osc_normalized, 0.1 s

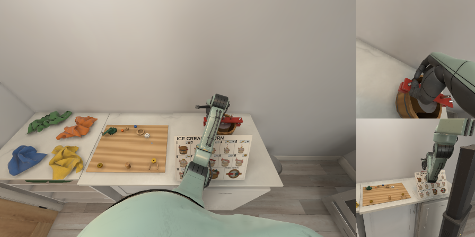R 562 -469 219, 1 -1 -100, 81 -58 2, 1, tips 23 40 129, 25 68 131, 8 54 78, -13 51 69. Base. Head -25 49. Camera 101 -33 872, 60 -28 -75, -43 -90 0

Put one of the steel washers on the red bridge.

[-0.004, -0.002, -0.028, -0.009, -0.003, 0.000, 1.00, 0.000, 0.000, 0.000, 0.000, 0.000, 0.000, 0.000, 0.000, 0.000, 0.000, 0.000, 0.000, 0.000, 0.000, 0.000, 0.000, 0.000]
